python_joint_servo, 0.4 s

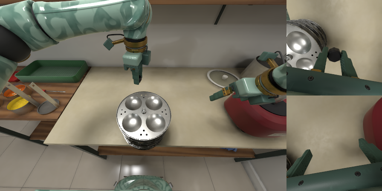R joints 80 81 -51 139 116 -111 -89, 431 -325 181, 38 0 -93, 1 -100 0, 110. L joints 118 16 -89 91 142 -115 7, 501 26 214, 1 -1 -100, 96 -28 1, 29. Torso joints 219. Base. Camera 197 1 468, 64 1 -77, 1 -100 0
right.servo_j([1.388, 1.406, -0.883, 2.422, 2.033, -1.933, -1.553])
right.gripper.move(0.110)
left.servo_j([2.061, 0.280, -1.560, 1.595, 2.475, -2.000, 0.129])
left.gripper.move(0.029)
torso.move(0.219)
base.move(0.000, 0.000, 0.000)

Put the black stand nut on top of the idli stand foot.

left.servo_j([2.226, 0.283, -1.621, 1.753, 2.580, -1.892, 0.498])
left.gripper.move(0.000)
